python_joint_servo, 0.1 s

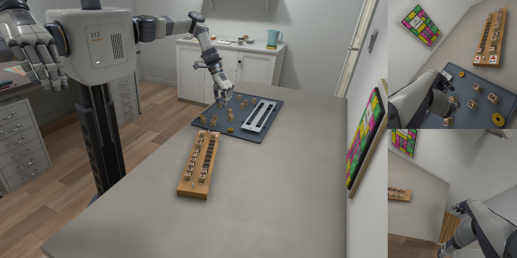R joints 99 74 -63 119 -97 93 -137, 468 -328 1262, 0 0 -100, 100 0 0, 96, tips 15 -12 123, 21 106 124, 4 106 125, -13 107 122, -28 104 102. L joints 79 94 -103 128 51 -40 41, 417 372 963, 0 0 -100, -99 17 0, 17, tips 15 -25 124, 16 -69 125, 6 -44 74, -10 -41 66, -22 -39 60. Torso joints 771. Base. Camera 1046 -487 1434, -59 63 -50, 73 69 1
right.servo_j([1.720, 1.297, -1.102, 2.085, -1.688, 1.623, -2.387])
right.gripper.move(0.096)
right.move_thumb(0.015, -0.012, 0.123)
right.move_index(0.021, 0.106, 0.124)
right.move_middle(0.004, 0.106, 0.125)
right.move_ring(-0.013, 0.107, 0.122)
right.move_little(-0.028, 0.104, 0.102)
left.servo_j([1.384, 1.646, -1.799, 2.233, 0.895, -0.692, 0.707])
left.gripper.move(0.017)
left.move_thumb(0.015, -0.025, 0.124)
left.move_index(0.016, -0.069, 0.125)
left.move_middle(0.006, -0.044, 0.074)
left.move_ring(-0.010, -0.041, 0.066)
left.move_little(-0.022, -0.039, 0.060)
torso.move(0.771)
base.move(0.000, 0.000, 0.000)

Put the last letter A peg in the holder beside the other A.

right.servo_j([1.720, 1.297, -1.102, 2.085, -1.689, 1.624, -2.388])
left.servo_j([1.331, 1.768, -1.752, 2.153, 1.275, -0.561, 0.154])
left.move_index(0.015, -0.069, 0.125)
left.move_middle(0.006, -0.044, 0.073)
left.move_little(-0.021, -0.039, 0.060)
